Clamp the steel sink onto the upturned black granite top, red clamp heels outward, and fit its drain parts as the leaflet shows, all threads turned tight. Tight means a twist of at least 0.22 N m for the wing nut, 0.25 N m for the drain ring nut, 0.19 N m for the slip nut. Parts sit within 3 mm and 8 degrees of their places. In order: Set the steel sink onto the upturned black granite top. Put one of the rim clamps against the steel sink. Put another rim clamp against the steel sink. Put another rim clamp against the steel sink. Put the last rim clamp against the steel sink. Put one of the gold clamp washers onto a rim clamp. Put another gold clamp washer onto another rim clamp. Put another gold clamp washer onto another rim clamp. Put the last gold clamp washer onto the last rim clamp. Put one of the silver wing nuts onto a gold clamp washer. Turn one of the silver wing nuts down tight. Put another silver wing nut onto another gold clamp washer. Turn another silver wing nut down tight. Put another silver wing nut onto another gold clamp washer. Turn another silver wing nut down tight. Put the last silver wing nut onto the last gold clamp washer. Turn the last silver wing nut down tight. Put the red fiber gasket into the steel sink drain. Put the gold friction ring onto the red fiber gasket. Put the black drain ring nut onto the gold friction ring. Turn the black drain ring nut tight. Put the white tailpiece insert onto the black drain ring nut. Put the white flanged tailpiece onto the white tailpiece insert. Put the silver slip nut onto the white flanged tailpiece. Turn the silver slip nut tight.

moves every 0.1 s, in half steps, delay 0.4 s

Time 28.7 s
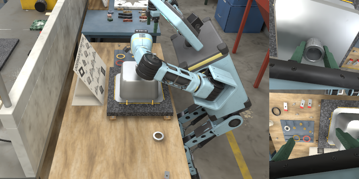C539 R533688637500600500529500404110e566670697 L515722572501600501498499600045e521665494

R499512508500516500460 L502460500
R497526516500532500460 L503434490
R496544528500558500460e515540517 L508444449
R495558537500580500460e518558521 L510468405
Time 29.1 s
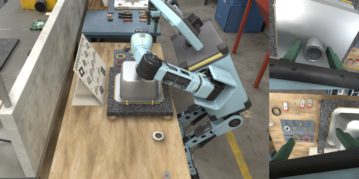C539 R533688637500600500529500404110e566670697 L515722572501600501498499600066e521665494

R493560537500592500500 L512482381
R495558537500596500500 L513492376e532502383
R497556536500598502500 L515504376e540510382
R495554535500598502500 L515512376
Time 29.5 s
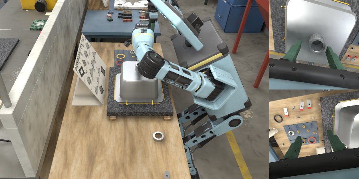C539 R533692639500600500511500401067e568675699 L515713570500600501498499600066e524660489

R495550531500598500500 L513518376498502500500
R495548531500600500500 L513518374
R495548531500600502500 L513518376e572536400
R497548530500598502500 L513518376e580540407
